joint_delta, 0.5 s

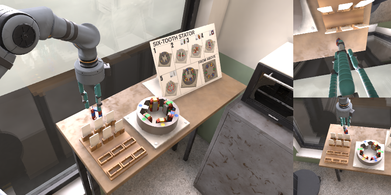R joints -68 68 51 73 -18 66 55, 576 145 100, -1 0 -100, -96 -29 1, 44. Torso joints 916. Base. Camera 125 -336 727, 65 35 -67, 52 -85 6

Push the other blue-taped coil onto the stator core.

R492509525504512464510500 B500500500
